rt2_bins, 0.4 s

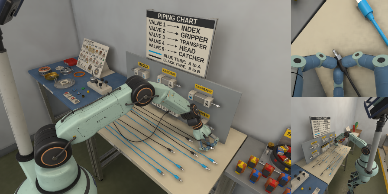R 635 -336 6, 22 -53 -82, -31 75 -58, 12, tips 0 -14 131, 13 5 132, -13 5 131. Base. Camera -125 -561 799, 61 58 -55, 69 -72 0

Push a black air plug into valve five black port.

0 122 130 139 128 128 130 255 128 127 128 129 128 128 128 128 128 128 128 128
